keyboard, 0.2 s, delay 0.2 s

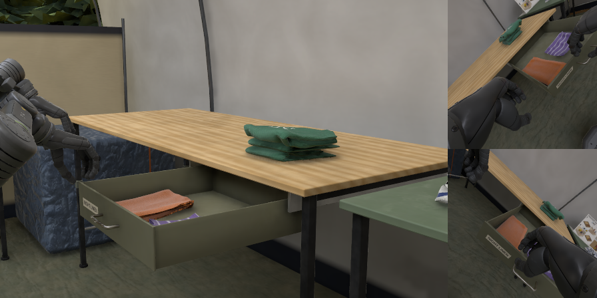R -348 277 1178, 16 97 18, 67 -24 70, 19, tips 16 33 123, 21 66 125, 4 67 125, -13 68 121, -28 70 109. L -463 232 1374, 6 100 -4, -97 5 -23, 31, tips 15 -24 124, 21 -70 125, 4 -70 125, -12 -70 122, -27 -72 109. Base. Camera 1062, 0 18 98, 100 0 0

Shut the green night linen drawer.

R> d2 f11 s13 i4 e2 l5 z7 thumb 0 -1 0
